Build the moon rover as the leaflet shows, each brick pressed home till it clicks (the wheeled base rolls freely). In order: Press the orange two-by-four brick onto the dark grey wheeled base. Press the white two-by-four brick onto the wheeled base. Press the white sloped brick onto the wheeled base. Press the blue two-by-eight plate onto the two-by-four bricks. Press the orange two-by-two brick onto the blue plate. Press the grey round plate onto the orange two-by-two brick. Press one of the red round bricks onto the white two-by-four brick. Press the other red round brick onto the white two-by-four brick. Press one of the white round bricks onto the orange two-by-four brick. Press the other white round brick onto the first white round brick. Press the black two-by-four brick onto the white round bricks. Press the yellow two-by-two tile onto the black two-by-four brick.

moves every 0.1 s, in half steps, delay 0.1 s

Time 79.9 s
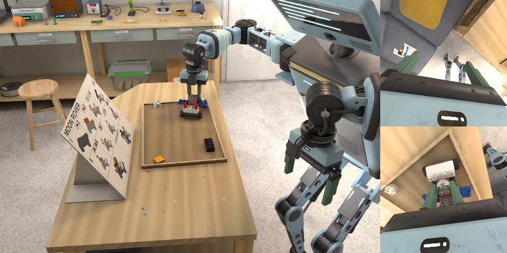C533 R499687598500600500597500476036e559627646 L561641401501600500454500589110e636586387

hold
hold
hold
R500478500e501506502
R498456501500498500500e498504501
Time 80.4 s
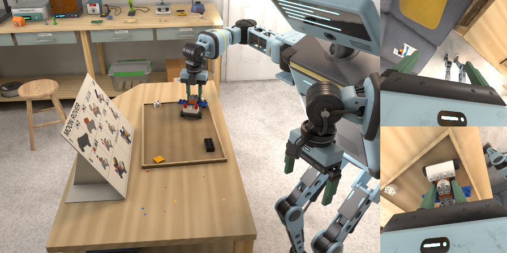C533 R499687598500600500597500476038e559627646 L561641401501600500454500589110e636586387

R482440504500490500500e488500494
R459438511500482500503e472498487
R429458518500468500500
R405482523500456500500
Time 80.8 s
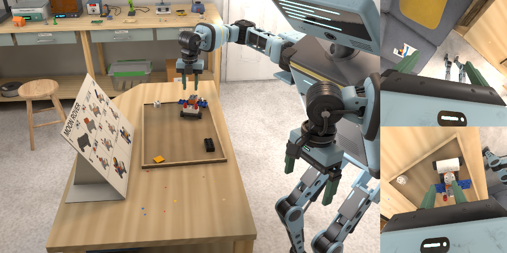C533 R491674600500600500600500490041e554627643 L561642401501600500454500589110e636586387

R395498526500452500500
R393508527500452500500
R397524525501454502500
R407544523501456502500
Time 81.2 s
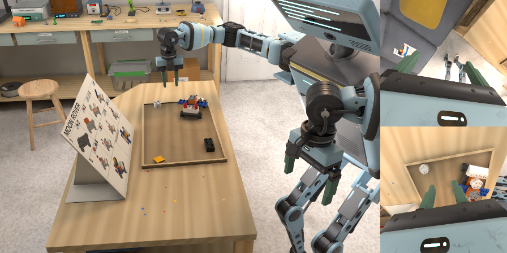C533 R468675606501600499597499525041e539627633 L561641401501600500454500589110e636586387

R429566518501466502500
R453576514502478504500e471510472
R475566508
R488546503501496502500
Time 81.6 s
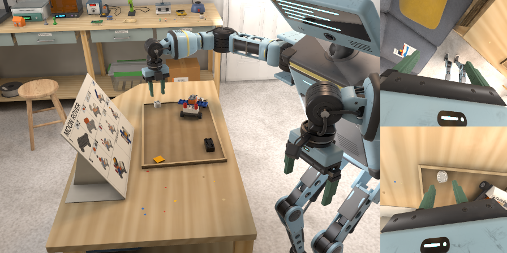C533 R457689608500600500590500543041e531630626 L560642401501600500454500589110e636587387

R498526501
hold
hold
hold
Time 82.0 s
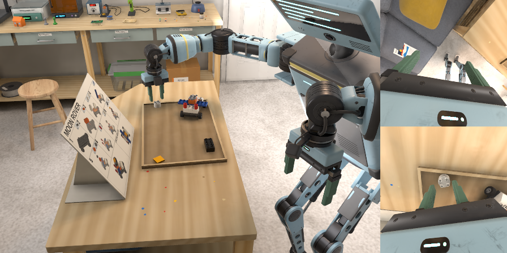C533 R457692608500600500590500543041e531631625 L561641401501600500454500589110e636587387

R500510504
R501520506501502502500
R502528504
R500530500
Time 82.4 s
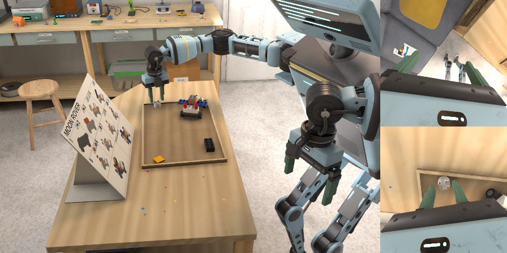C533 R457696609500600500590500543041e531632626 L561641401501600500454500589110e636587387

R500522500
R500512500
R500504500
hold
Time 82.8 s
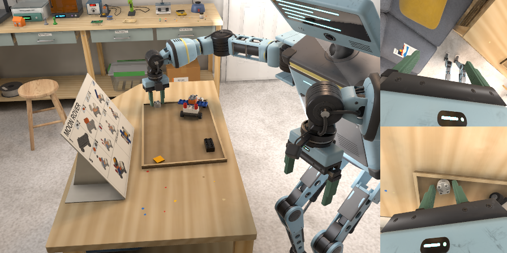C533 R457699609500600500590500543041e531632625 L561641401501600500454500589110e636587387

R500500500500500500480
hold
hold
hold
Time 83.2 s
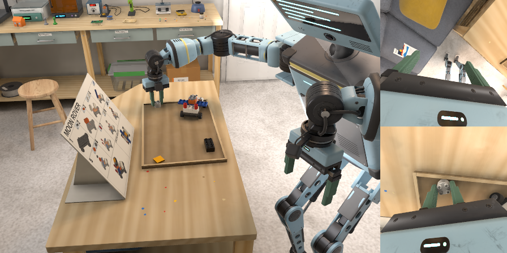C533 R457699609500600500590500543030e531632625 L561641401501600500454500589110e636587387

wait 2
R502478499
R504452498
R514426498500506500500
R529410495500514500500
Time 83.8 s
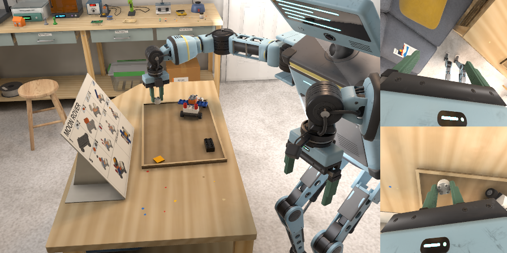C533 R457693609499600500591500542030e532631626 L560641401501600500454500589110e636587387

R554412488499524498500
R577428481499534498500
R596456478499542498500
R604478477499548498500
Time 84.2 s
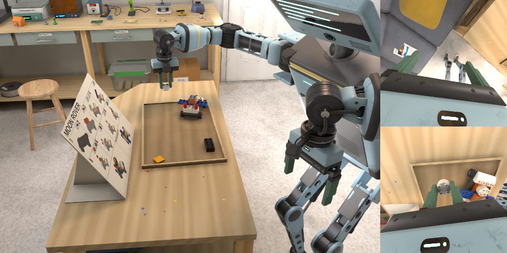C533 R473674605499600500598501518030e543627637 L561641401501600500454500589110e636587387

R610494474498550496500
R605504474498548496500
R587512478499540498500
R565518482499530498500
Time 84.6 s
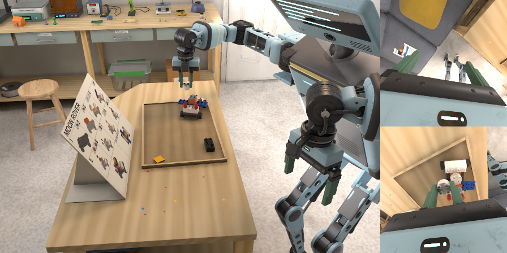C533 R493674601499600500599501487030e554627644 L561641401501600500454500589110e636587387

R537524489498518496500
R513526496
R502518499
hold
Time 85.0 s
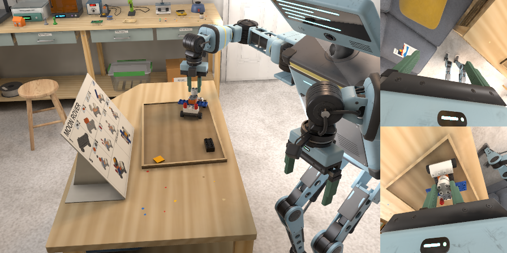C533 R500679599500600500597500476030e560627646 L561641401501600500454500589110e636587387

hold
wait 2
R499504498501500502500
R497508495503500501500
R498508496
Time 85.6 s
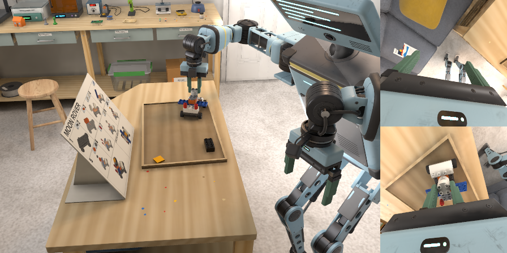C533 R500679599500600500597500476030e560627646 L561641401501600500454500589110e636587387

R499508498
R500514500
R500518500
R501522502
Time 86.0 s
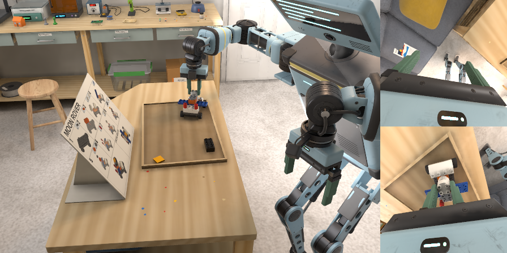C533 R499681598500600501597500476030e559627646 L561641401501600500454500589110e636587387

R501524502
hold
hold
R501510502
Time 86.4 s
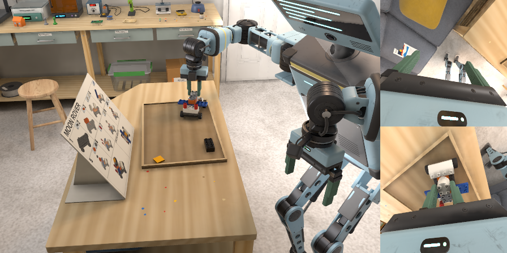C533 R499682598499600500597501476031e559627646 L561642401501600500454500589110e636587387

R501500502
R501498502
hold
hold
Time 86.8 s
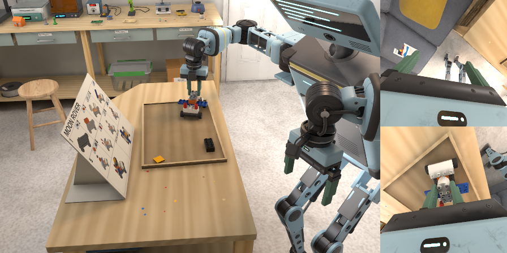C533 R499682598500600501597500476030e559627646 L560641401501600500454500589110e636587387

hold
hold
hold
hold
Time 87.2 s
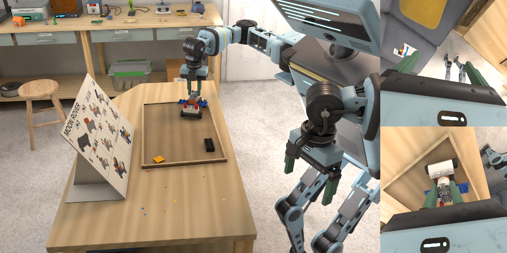C533 R499682598500600501597500476030e559627646 L561641401501600500454500589110e636587387

R500500500500500500510
R500500500500500500508
hold
hold
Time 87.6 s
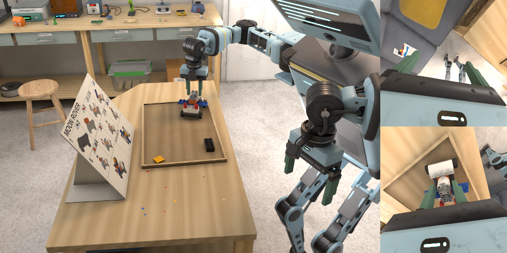C533 R499682598500600501597500476038e559627646 L561641401501600500454500589110e636587387

hold
hold
R500474500
R501450493
R508454452500494500500
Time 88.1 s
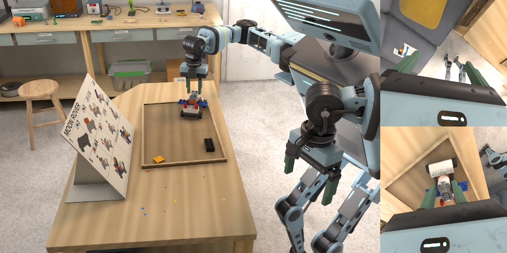C533 R499678598500600501597500476038e559627646 L560641401501600500454500589110e636587387

R518470407500486500503
R522486383500482500500
R522494379500482500500
R522498379500484500500e420496445
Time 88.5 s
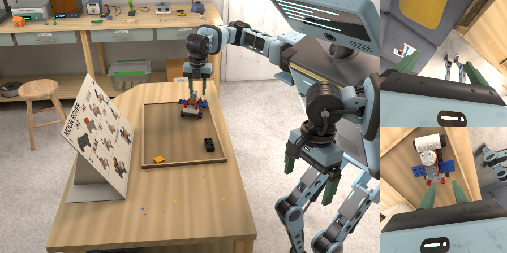C533 R503672578499600501599501486041e550627641 L561641401501600500454500589110e636587387

R522500379499484498500e417488433
R523502376499482498500
R522504379500482500500
R523516381498482501500
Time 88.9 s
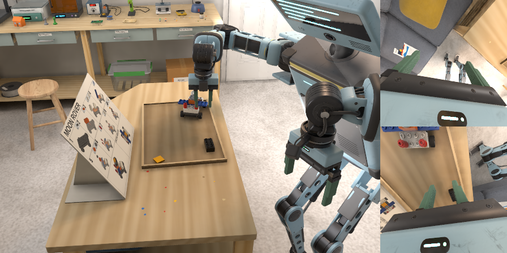C533 R508673551500600501600500499041e532626626 L561642401501600500454500589110e636587387

R520536389497484499500
R515564411499488498500
R510584438500492500500
R505576469
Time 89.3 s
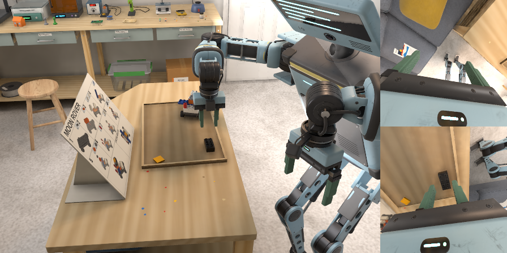C533 R512683529500600501599499510041e519629607 L561641401501600500454500589110e636586387

R502556490498498501500
R500530500e502504504
Re502496504
hold
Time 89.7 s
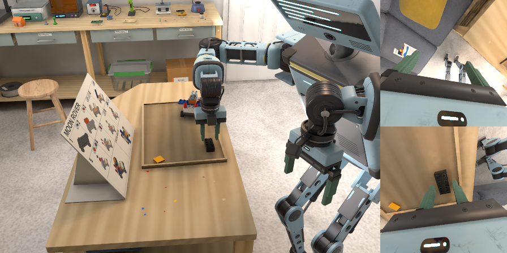C533 R512693527500600500599500512041e517633603 L561641401501600500454500589110e636586387

R500500500
R500502500
R498508496
R496516495
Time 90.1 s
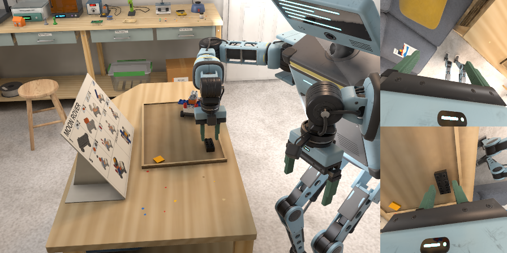C533 R512693526500600500599500511041e517633603 L561641401501600500454500589110e636586387

R496526497
R499532498
R500526500
R500512500
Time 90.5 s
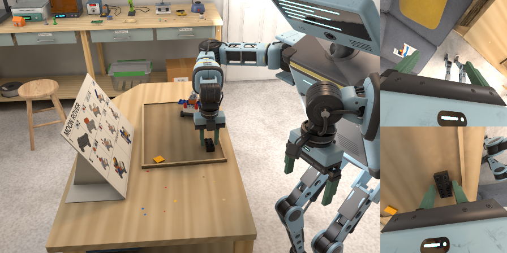C533 R512699526500600500599500512041e517636602 L561641401501600500454500589110e636586387

R500504500
hold
R500500500500500500480
hold
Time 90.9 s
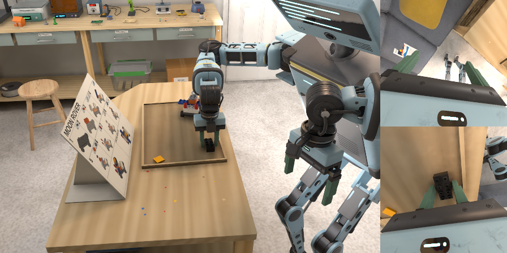C533 R512700526500600500599500512041e517636602 L561641401501600500454500589110e636586387

hold
hold
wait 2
R500478500
R500452504500498500500
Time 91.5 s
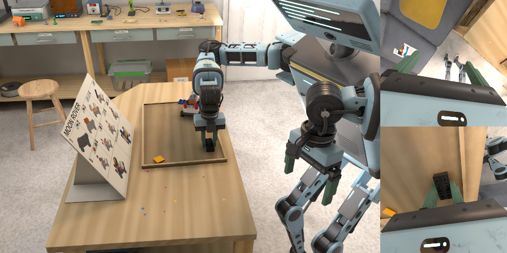C533 R512699526500600500599500512031e517636602 L561641401501600500454500589110e636586387

R498426519500490500500
R495410536500482500500
R490414562502470499500
R485432585502460499500
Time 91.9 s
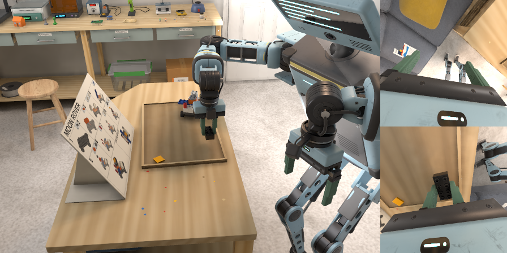C533 R511685530500600500598501519031e518631607 L561641401501600500454500589110e636586387

R483452599499452498500
R482470606500448500500
R480486611502446499500
R480494611502446499500
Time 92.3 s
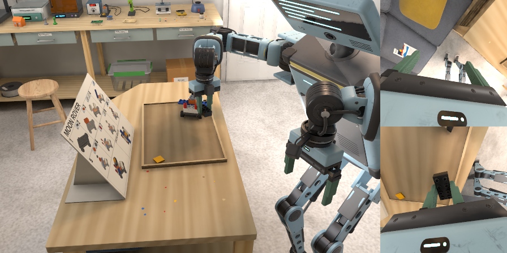C533 R507673553500600500584501555031e533627628 L561641401501600500454500589110e636586387

R480498611500446500500
R480500611500444500500
R480500611501444502500
R480502607501448502500
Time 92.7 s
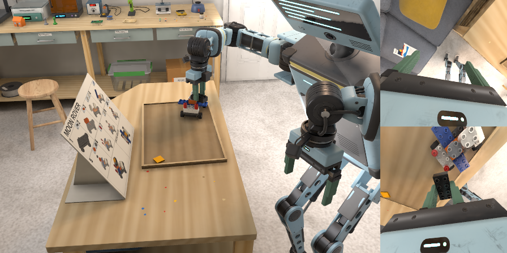C533 R503673575500600499559500581031e546627638 L561641401501600500454500589110e636586387

R485502589500456500500
R488504568500464500500e534506519
R492508544503476501500
R494510525503488501500
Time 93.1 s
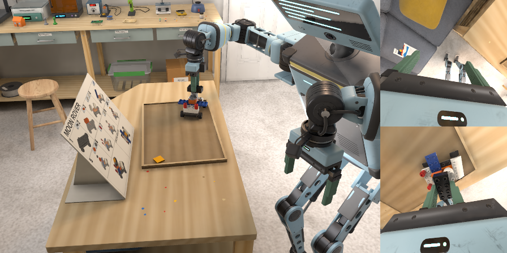C533 R500673594500600499529501596031e557627645 L561641401501600500454500589110e636587387

R498506510
R499504503500498500500
hold
hold
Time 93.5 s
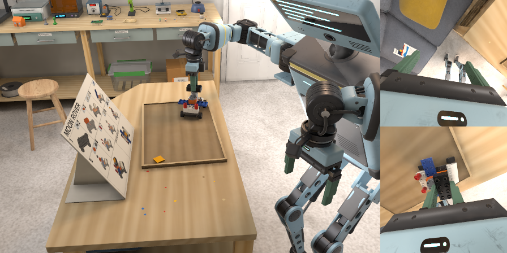C533 R499675598500600500523500597031e559627646 L561641401501600500454500589110e636587387

hold
R501502497
R501506497500498500500
R500508500
R500510500
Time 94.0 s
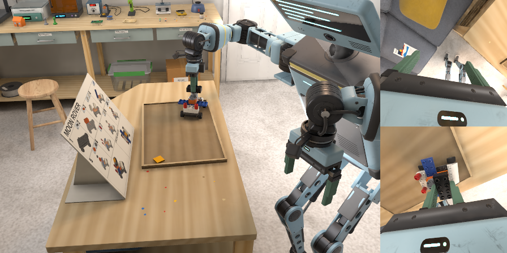C533 R499676598500600500522500598031e559627646 L561641401501600500454500589110e636587387

R500514500
R500518500
R501522502
R501522502
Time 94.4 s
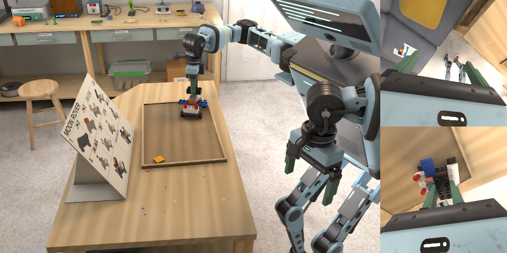C533 R499677597499600500522500598031e559627646 L561641401501600500454500589110e636587387

R501522502
hold
R501512502
R501502502
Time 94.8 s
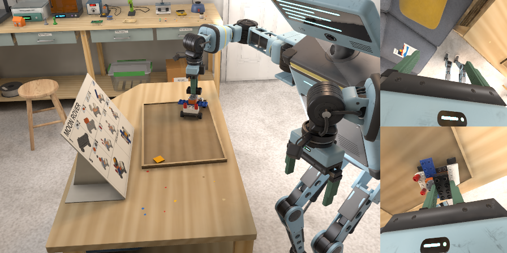C533 R499677597499600500522500597031e559627646 L561642401501600500454500589110e636587387

R501500502
hold
hold
R500500500500500500510
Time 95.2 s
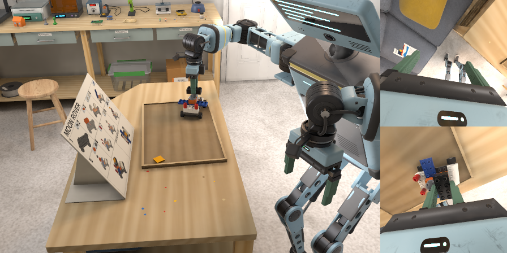C533 R499677598500600500522500598031e559627646 L561641401501600500454500589110e636587387

R500500500499500498507
hold
R500500500500500500500
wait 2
R500478500
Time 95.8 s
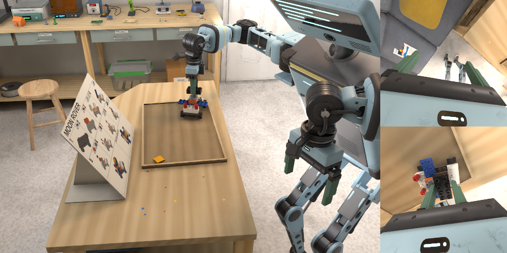C533 R499677598500600500522500598038e559627646 L561641401501600500454500589110e636587387

R499458494500502500500
R485456460500508500500
R471466425500516500503
R460480404500522500500e414498450
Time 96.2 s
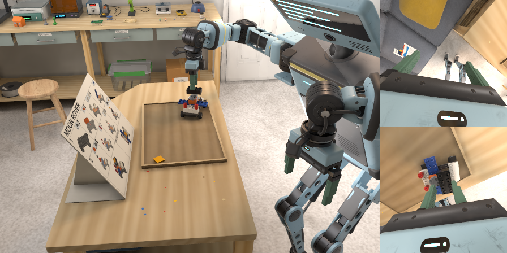C533 R498671594500600500525500597038e556627644 L561641401501600500454500589110e636587387

R459492396500524500500e413492439
R458498394500524500500e415492434
R460500393500524500500e420494425
R460500393500524500500e427496422
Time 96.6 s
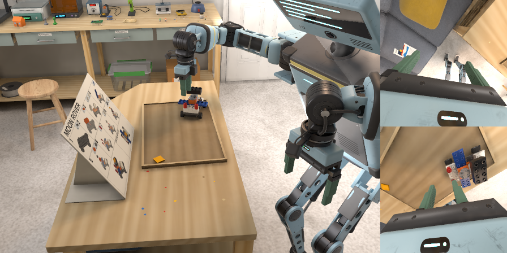C533 R488668570500600500543500590041e533626627 L561642401501600500454500589110e636586387

R460498393500524500500e433494417
R460500393500524500500e440496411
R458500394498524501500e443498405
R458500394498524501500e450496400
